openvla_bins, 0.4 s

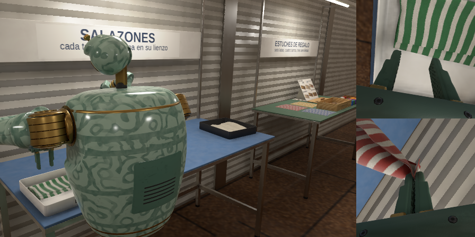R -420 -91 1586, -73 53 42, -68 -56 -47, 2. L -567 197 1264, -3 97 24, 71 -15 69, 42. Base. Camera 643, 2 -97 -24

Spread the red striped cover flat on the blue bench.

130 88 101 105 157 166 1 128 128 128 128 128 128 98 128 128 128
